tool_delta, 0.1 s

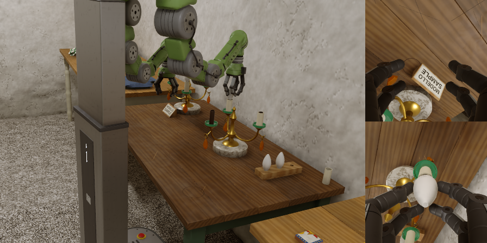R 271 468 1711, 0 100 0, 68 0 73, 29, tips 18 -23 147, 18 22 146, -18 12 143, -18 -11 143. L -63 563 1985, 0 100 0, -93 0 37, 63, tips 19 40 147, 18 -39 146, -18 -40 147, -18 40 146. Base. Camera 722, 2 34 94, 100 -5 0

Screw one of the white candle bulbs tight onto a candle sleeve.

R500497501500500517485t500507498i500490497m500500500r500499501 L500500500500500500501t500499500i500500500m500500500r500500500 B500500500
